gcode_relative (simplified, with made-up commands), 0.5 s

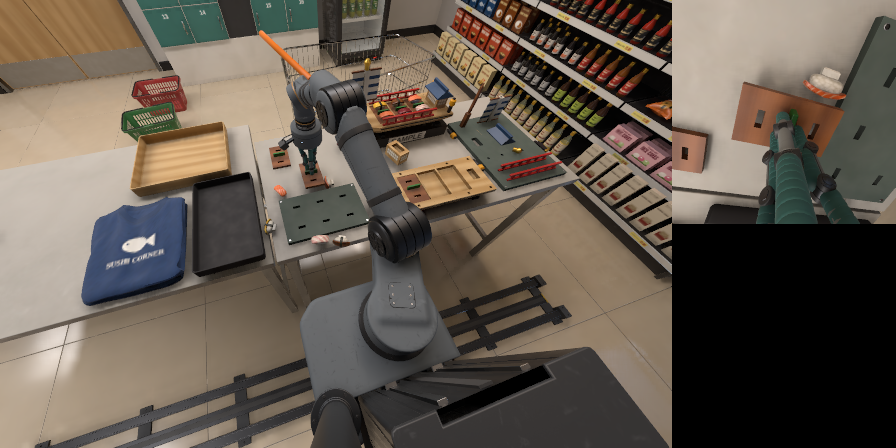R 676 40 46, 1 1 -100, -52 -85 -1, 14. Base. Camera 7 148 727, 50 -16 -85, -30 -95 0

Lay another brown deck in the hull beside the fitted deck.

G91 G1 X-52.5 Y-58.6 Z51.4 A0.0 B0.0 C0.0 S0.0
